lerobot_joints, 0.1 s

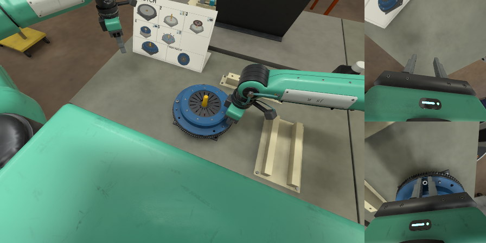R joints 89 24 -104 116 -97 77 13, 452 -30 887, 0 1 -100, -98 18 0, 15. L joints 96 73 -96 97 92 -90 -23, 554 497 986, -1 -1 -100, -73 -68 2, 46. Torso joints 628. Base. Camera 118 31 1400, 43 19 -88, 40 -92 0
{"right_j1.pos": 89.1, "right_j2.pos": 24.3, "right_j3.pos": -103.5, "right_j4.pos": 116.0, "right_j5.pos": -97.1, "right_j6.pos": 77.4, "right_j7.pos": 12.6, "right_grip.pos": 14, "left_j1.pos": 96.5, "left_j2.pos": 73.2, "left_j3.pos": -96.4, "left_j4.pos": 97.2, "left_j5.pos": 92.4, "left_j6.pos": -89.9, "left_j7.pos": -23.4, "left_grip.pos": 42, "t1.pos": 628.4, "forward.pos": 0.0, "left.pos": 0.0, "turn_left.pos": 0.0}

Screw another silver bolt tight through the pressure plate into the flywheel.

{"right_j1.pos": 89.0, "right_j2.pos": 26.3, "right_j3.pos": -103.6, "right_j4.pos": 116.5, "right_j5.pos": -96.9, "right_j6.pos": 77.1, "right_j7.pos": 11.1, "right_grip.pos": 13, "left_j1.pos": 96.6, "left_j2.pos": 73.2, "left_j3.pos": -96.3, "left_j4.pos": 97.5, "left_j5.pos": 92.4, "left_j6.pos": -90.0, "left_j7.pos": -23.2, "left_grip.pos": 42, "t1.pos": 628.5, "forward.pos": 0.2, "left.pos": 0.5, "turn_left.pos": 0.0}
